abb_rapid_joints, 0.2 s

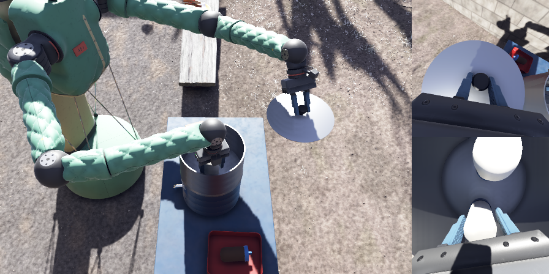R joints 93 47 -88 88 -89 94 -95, 877 -321 942, 0 0 -100, 70 72 0, 64. L joints 85 9 -54 51 -109 75 -13, 1112 -47 1073, 41 -47 -78, -75 -66 0, 33. Torso joints 554. Base. Camera 1163 -1043 2144, -24 56 -80, 92 39 0
T_ROB_R: MoveAbsJ [92.7,47.4,-87.9,88.4,-89.0,94.0,-94.8], vmax, fine, tool0;
T_ROB_R: g_MoveTo 63.7;
T_ROB_L: MoveAbsJ [84.6,8.7,-54.4,50.9,-109.1,74.5,-13.1], vmax, fine, tool0;
T_ROB_L: g_MoveTo 33.2;
Set_torso [554.0];
Set_base [0.0,0.0,0.0];

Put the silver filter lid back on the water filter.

T_ROB_R: MoveAbsJ [92.6,47.4,-87.7,88.2,-89.0,94.1,-100.4], vmax, fine, tool0;
T_ROB_L: g_MoveTo 21.4;
